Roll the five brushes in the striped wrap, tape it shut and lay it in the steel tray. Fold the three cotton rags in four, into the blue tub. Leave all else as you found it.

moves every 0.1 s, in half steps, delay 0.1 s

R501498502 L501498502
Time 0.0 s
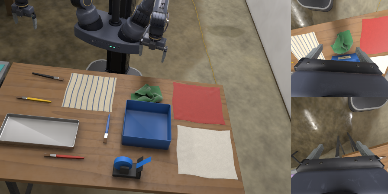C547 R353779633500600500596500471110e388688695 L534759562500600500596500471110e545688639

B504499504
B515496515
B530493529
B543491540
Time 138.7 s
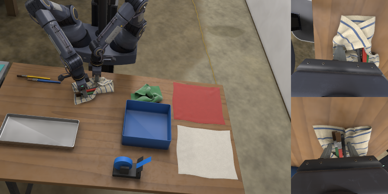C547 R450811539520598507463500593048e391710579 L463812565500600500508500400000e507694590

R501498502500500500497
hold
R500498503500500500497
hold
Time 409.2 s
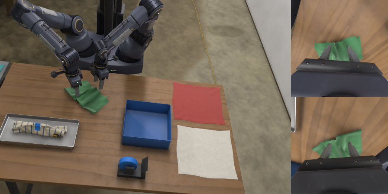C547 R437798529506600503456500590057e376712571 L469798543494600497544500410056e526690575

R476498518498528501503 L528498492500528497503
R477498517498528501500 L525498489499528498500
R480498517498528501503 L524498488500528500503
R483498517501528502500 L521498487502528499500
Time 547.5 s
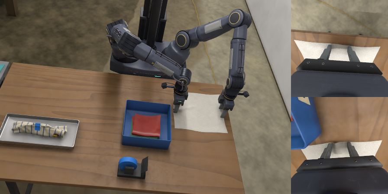C547 R573812526500600500503500600050e502725544 L638812524500600500497500400050e637701583

hold
hold
R498502501500500500495 L498502501500500500495
hold
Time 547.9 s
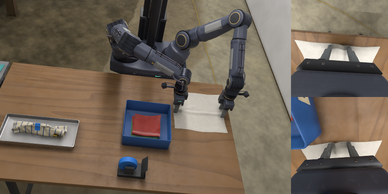C547 R573812526500600500503500600050e502725544 L638812524500600500497500400046e637701583

R497502503500500500495 L500502503500500500497
R497502503500500500504
hold
hold
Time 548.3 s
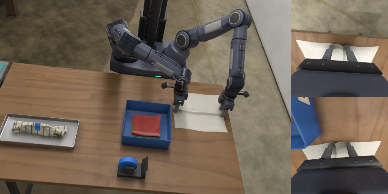C547 R573812526500600500503500600045e502725544 L638812524500600500497500400043e637701583

R498502501500500500497
hold
R498502501500500500495 L498502501500500500495
hold
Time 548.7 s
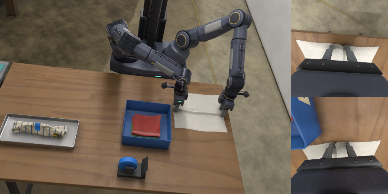C547 R573812526500600500503500600037e502725544 L638812524500600500497500400043e637701583

L500502503500500500495
hold
L500502503500500500497
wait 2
L500502503500500500496
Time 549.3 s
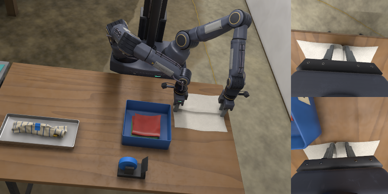C547 R573812526500600500503500600037e502725544 L638812524500600500497500400038e637701583

L500502503500500500508
hold
R497502503500500500495 L498502501500500500495
hold
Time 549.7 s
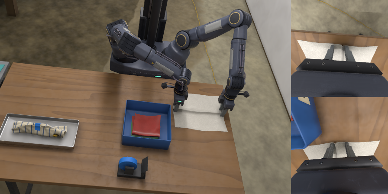C547 R573812526500600500503500600037e502725544 L638812524500600500497500400036e637701583

R497502503500500500495
hold
R498502501500500500504
R498502501500500500507
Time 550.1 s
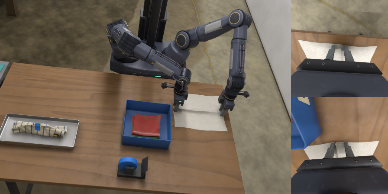C547 R573812526500600500503500600031e502725544 L638812524500600500496500400030e637701583

hold
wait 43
R497502503500500500495 L500502503500500500495
hold
R497502503500500500495 L498502501499500498495
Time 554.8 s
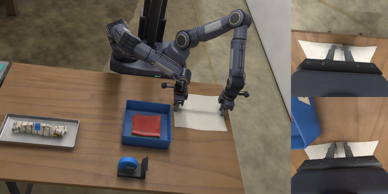C547 R573812526501600500503500600028e502725544 L638812524500600500496500400029e637701583

R498502501500500500497 L498502501499500498504
L500502503500500500507
hold
hold
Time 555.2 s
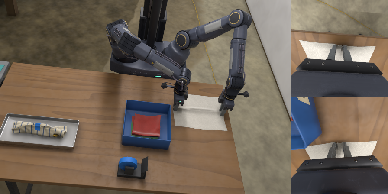C547 R573812526501600500503500600022e502725544 L638812524500600500496500400023e637701583

hold
R497502503500500500495 L500502503500500500504
hold
R497502503501500502497 L500502503500500500507
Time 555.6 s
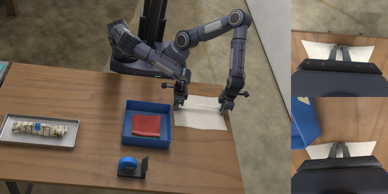C547 R573812526501600500503500600017e502725544 L638812524500600500496500400018e637701583

hold
hold
hold
R497502503498500501495 L500502503500500500504
hold
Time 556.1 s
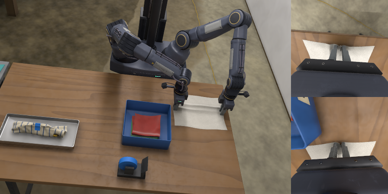C547 R573812526500600500503500600009e503725544 L638812524499600500496500400011e637701583

R497502503500500500497 L498502501500500500507
hold
R496502501500500500505
hold
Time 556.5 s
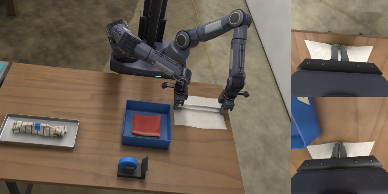C547 R573812526500600500503500600003e503724544 L638812524499600500496500400008e637701583

R497502500500500500497 L500502503499500498504
hold
R497502503501500502497 L500502503500500500504
hold
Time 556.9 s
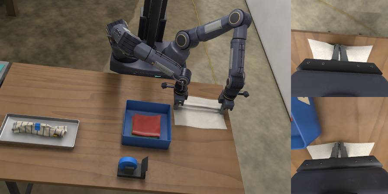C547 R573812526500600500503500600006e503725544 L638812524500600499496499400004e637701583

L500502503500500500504
hold
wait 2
R497496503 L500496503
R497492503 L500492503
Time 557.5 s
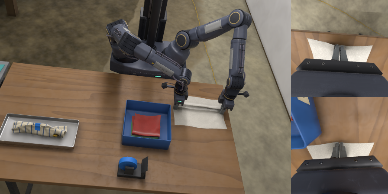C547 R573812526500600500503500600003e503725544 L638812524499600499497499400004e637701583

R498484501 L500484503
R498476501 L498476501
R498472501 L498472501
R498470501 L498470501
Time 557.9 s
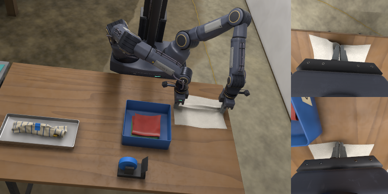C547 R573809526500600500503500600003e502722545 L638809524499600499496499400003e636699585

R497464503 L501464502
R497460503 L500460503
R497458503 L500458503
R498458504 L498458504
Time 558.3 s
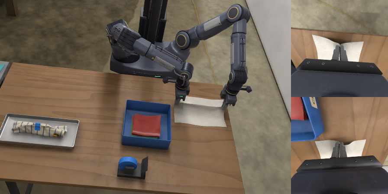C547 R573801526500600500503500600003e501719547 L638801525499600499496499400003e633696589

R498460504 L498460504
R498462504e495492507 L500462503
R498462504e494492505 L500462503
R498462504 L500460506
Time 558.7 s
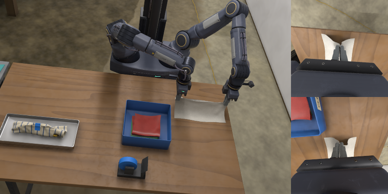C547 R573792527500600500503500600003e500716549 L638793525499600499496499400003e631693593

R498462507 L498460507
R498460507 L499460508
R498462507 L499462508
R499468508 L499468508
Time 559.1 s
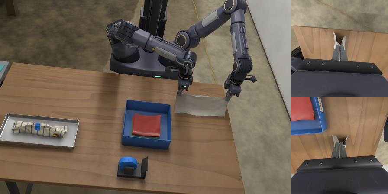C547 R573784528500600500503500600003e499712551 L638784526499600499496499400003e629690597

R498476507 L498476507
R497484505 L500484506
L500492503
hold
